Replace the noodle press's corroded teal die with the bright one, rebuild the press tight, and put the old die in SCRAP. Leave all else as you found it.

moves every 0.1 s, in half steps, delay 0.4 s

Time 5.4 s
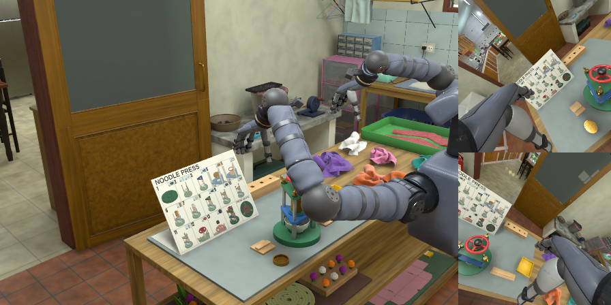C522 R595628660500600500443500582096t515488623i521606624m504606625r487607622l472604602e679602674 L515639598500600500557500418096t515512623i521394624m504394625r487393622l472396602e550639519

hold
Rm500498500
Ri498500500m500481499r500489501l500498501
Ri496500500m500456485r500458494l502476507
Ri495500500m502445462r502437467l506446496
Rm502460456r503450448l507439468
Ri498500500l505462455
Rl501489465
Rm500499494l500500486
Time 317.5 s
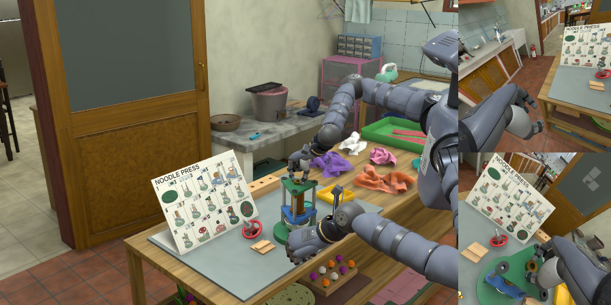C522 R554684646497600503429496571013t516528625i516566625m507545562r490543556l478542551e610614695 L541684530504591542600500491015t515474624i515432625m507457574r490460566l478461559e618646448

R500508500
R500504500
hold
hold
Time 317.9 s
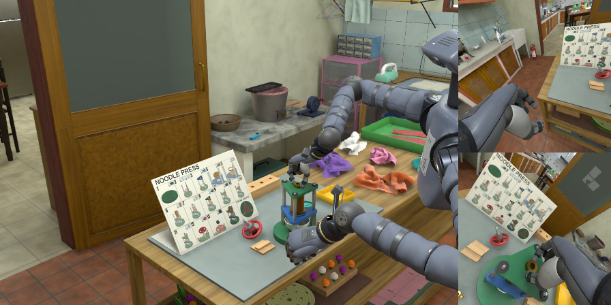C522 R554687646497600503429496571013t516528625i516566625m507545562r490543556l478542551e610615695 L541684530504591542600500491015t515474624i515432625m507457574r490460566l478461559e618646448

R500502500t500507498i500494498
Rt500499500i500499500
Rt500498500i500501500
Rt500497500i500502500
Rt500496500i500504500
Rt500493500i500505500m500499503r500499502l500499501
Rt500492500m500499506r501496503l500500503
Ri500501500m499500507r500499505l500499503
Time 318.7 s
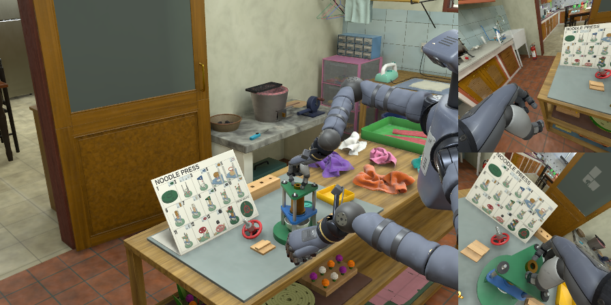C522 R554688646497600503429496571015t516527625i516568625m507545562r490543556l478542551e609616695 L541684530504591542600500491015t515474624i515432625m507457574r490460566l478461559e618646448

R501492499t499495500m499500506r500499503l501498506
R501476499m500500505r500501505
R499462511500488500500t499500500m500499504l500500503e522472515
R498456528500468500500t500502500r500501503l500500502e553468539
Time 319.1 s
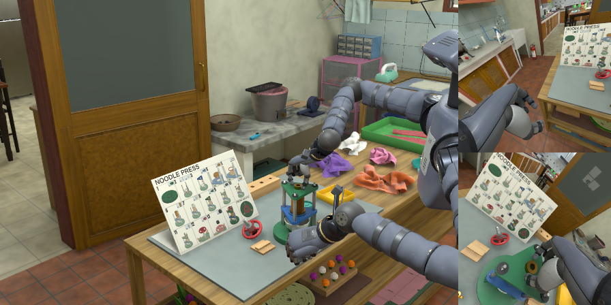C522 R554688646497600503429496571021t516522624i516573625m507544565r490541557l478541552e609616695 L541684530504591542600500491015t515474624i515432625m507457574r490460566l478461559e618646448

R497468551499446499500t500503500r500500502e588480561
R496488571497424497500i499500500m500500501e620496572
R497510578497416497500l501500501e617514559
R496534571499424499500r500499501e592514541
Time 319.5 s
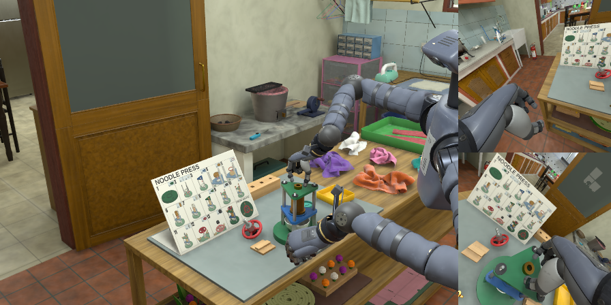C522 R553683647497600503427496568026t515518624i516573625m506544573r490541563l478539558e611613696 L541684530504591542600500491015t515474624i515432625m507457574r490460566l478461559e618646448

R495548561499432499500e560506522
R493564552500440500500e532512512
R493582546500448500500e505516503
R498598540500458500500e489534499
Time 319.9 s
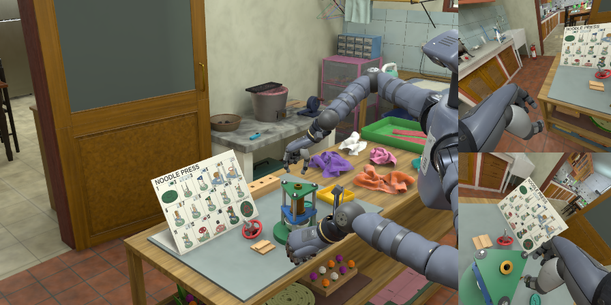C522 R553680660499600501403499523023t515521624i515573625m506543574r490541565l478539559e634612709 L541684530504591542600500491015t515474624i515432625m507457574r490460566l478461559e618645448

R497604530500468500500
R500604521500478500500
R499594511501486501500
R500576506501492501500
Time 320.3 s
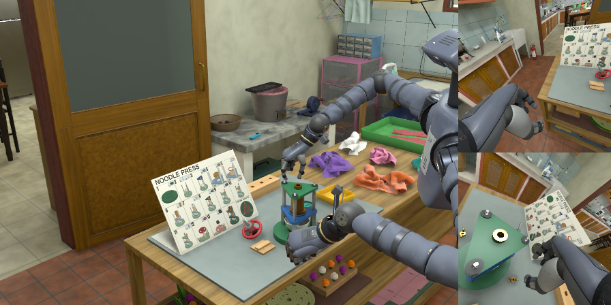C522 R552694672500600500403500477023t515521624i515573625m506543574r490540566l479539560e641614712 L541684530504591542600500491015t515474624i515432625m507457574r490460566l478461559e618646448

R500558503
R500542503500498500500
R500530500e486514494
R500520500
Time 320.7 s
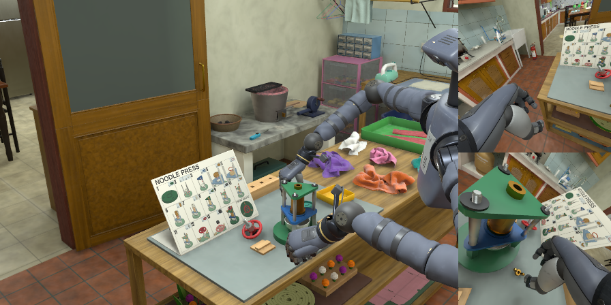C522 R551717677500600500408500460023t515521624i515573625m506543574r490540566l479539560e635625711 L541684530504591542600500491015t515474624i515432625m507457574r490460566l478461559e618645448

hold
hold
hold
hold
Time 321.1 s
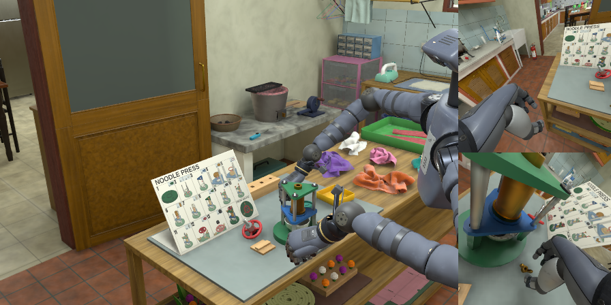C522 R551727677500600500409500458023t515521624i515573625m506543574r490540566l479539560e632631709 L541684530504591542600500491015t515474624i515432625m507457574r490460566l478461559e618645448

hold
hold
R500514500500502500500t500504500i500495500
R499526501500506500500e499522496
R499532501t500504500
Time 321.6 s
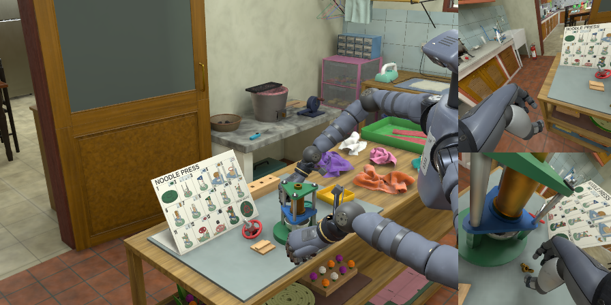C522 R551728677500600500409500458023t515521624i515573625m506543574r490540566l479539560e632631709 L541684530504591542600500491015t515474624i515432625m507457574r490460566l478461559e618645447

R499532501t500504499i500496499l500500499
R500524500t500501500i500499500l500499500
R500514500501502501500t500503500i500496500l500500499
Rt500507499i501492499m500500497r500500498l500500498
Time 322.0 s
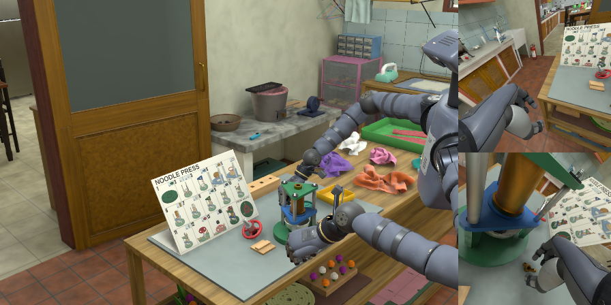C522 R551732677500600500408500460017t515524624i515569625m506543574r490540566l479539560e631633708 L541684530504591542600500491015t515474624i515432625m507457574r490460566l478461559e618645448

R500500500500500500500t500501500i500498500m500501500r499500500l500501500
Rt500497500i500504500m500500501r500500501l500500501
hold
Rt500502501i500497501
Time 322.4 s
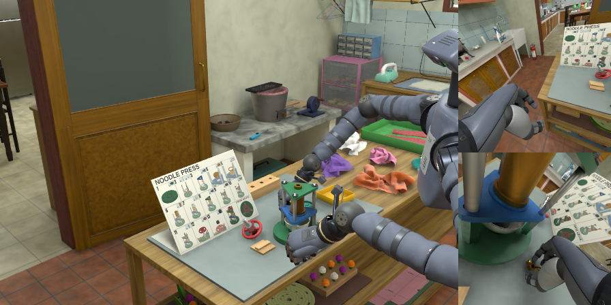C522 R551736677500600500408500461013t515527624i515566625m506543574r490540566l479539559e630637707 L541684530504591542600500491015t515474624i515432625m507457574r490460566l478461559e618645448

Ri500497501
Rt500505500i500496500
Rt500506500i501492500
hold
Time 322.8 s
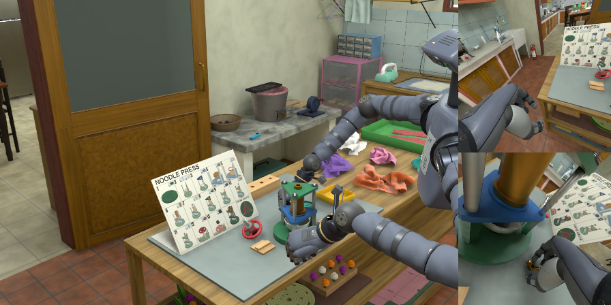C522 R551736678500600500408500461014t515526624i516567625m506543574r490540566l478539560e630637707 L541684530504591542600500491015t515474624i515432625m507457574r490460566l478461559e618645448

Rt500504500i501492499
Rt500501499
Rt500506498i501491497m500500499r500500499l500500499
Rt501511496i502488496m500500497r500500497l501500497
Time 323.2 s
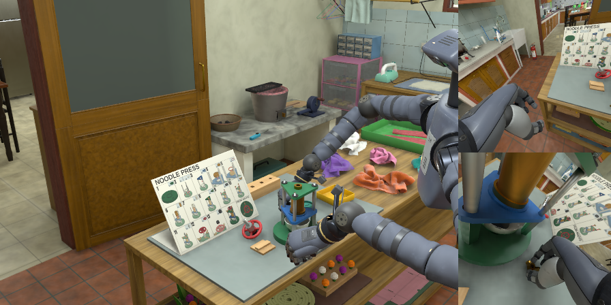C522 R550736677500600500408500461006t515532625i516563627m506543574r490540566l478539560e630637707 L541684530504591542600500491015t515474624i515432625m507457574r490460566l478461559e618645448

Rt501514496i502486495
Rt501513496m500500497r500500497l501501497
R503494500m500500497r500500497l501500497
R500484500m500500497r500500497l500500498
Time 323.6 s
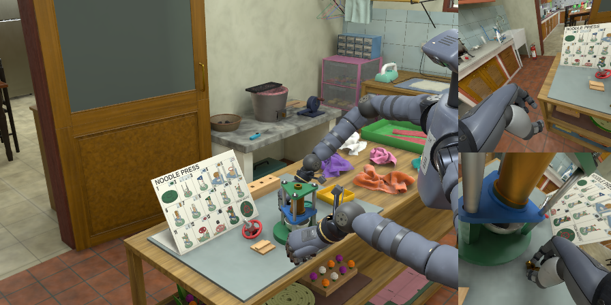C522 R550736677500600500408500461004t515532624i516560626m506543574r490540566l478539559e630637707 L541684530504591542600500491015t515474624i515432625m507457574r490460566l478461559e618645448

R483470502500498500500t501508498i501491497m500500497r500500497l500500498
R466460501500494500500t501505499i500494499m500500497r500500497l500501498
R449448494500482500500m500500497r500501498
R439434482500466500500i501494498
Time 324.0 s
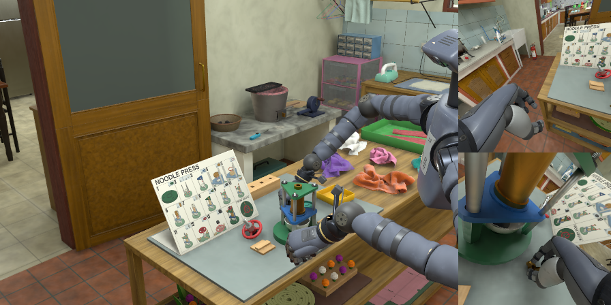C522 R551735678500600500408500461003t515534624i516559626m506544570r490540562l479540555e630636707 L541684530504591542600500491015t515474624i515432625m507457574r490460566l478461559e618645448

R440422468500448500500r499502500
R448416453500434500500
R461414441500422500500t501508498i501493498m500500501l500500501e440492462
R473414433500414500500t501509498i501492498m500501500l500501500e428484452
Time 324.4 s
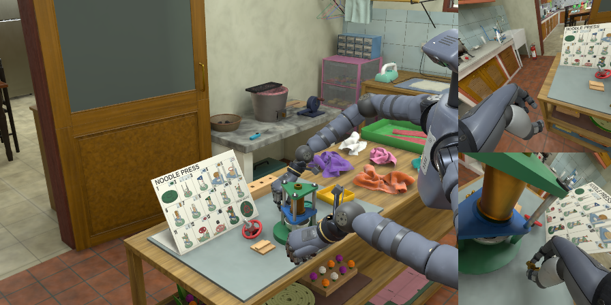C522 R542725677500600500412500452004t515533624i515559626m507544566r491540559l479540553e629636707 L541684530504591542600500491015t515474624i515432625m507457574r490460566l478461559e618645448

R483418430500412500500t501511497i501491497m500501499r500501499l500501499e423478443
R494424427500410500500i502489497m500501498r500501498l500501498e424476436
R506428428500410500500t501511496i502488496m500500498r500501498e433472434
R517432426500412500500t502512496i502487496m500500498
